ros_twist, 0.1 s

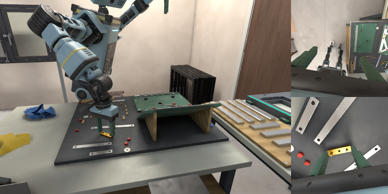R 213 -648 39, 0 0 -100, -91 41 0, 58. L 483 16 556, 0 0 -100, 0 -100 0, 110. Base. Camera 419 -1247 445, -6 92 -38, 100 6 0

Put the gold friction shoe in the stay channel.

right_twist: {linear: {x: -0.001, y: 0.000, z: -0.003}, angular: {x: 0.00, y: 0.00, z: 0.00}}
right_gripper: {position: 0.018}
left_twist: {linear: {x: 0.000, y: 0.000, z: 0.000}, angular: {x: 0.00, y: 0.00, z: 0.00}}
left_gripper: {position: 0.110}
cmd_vel: {linear: {x: 0.000, y: 0.000}, angular: {z: 0.00}}
